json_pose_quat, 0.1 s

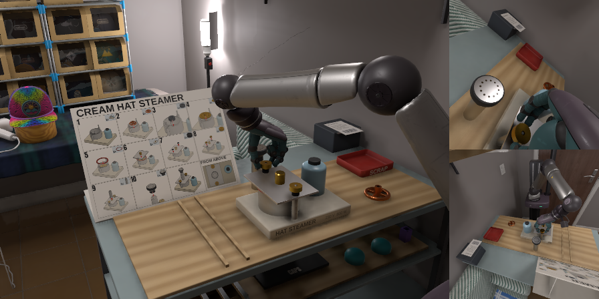R 609 113 129, 1 1 -100, -6 -100 -1, 31, tips 15 24 124, 24 70 125, 6 70 125, -10 40 66, -21 39 60. Base. Camera -161 690 586, 79 -47 -40, -52 -86 -2
{"arm": {"position": [0.609, 0.113, 0.129], "rotation": [0.003, -1.000, 0.028, -0.003], "gripper": 0.031, "thumb": [0.015, 0.024, 0.124], "index": [0.024, 0.070, 0.125], "middle": [0.006, 0.070, 0.125], "ring": [-0.010, 0.040, 0.066], "little": [-0.021, 0.039, 0.060]}, "base": [0.000, 0.000, 0.000]}

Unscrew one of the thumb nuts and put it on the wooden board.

{"arm": {"position": [0.608, 0.115, 0.129], "rotation": [0.000, -0.989, 0.147, 0.001], "little": [-0.021, 0.039, 0.059]}}
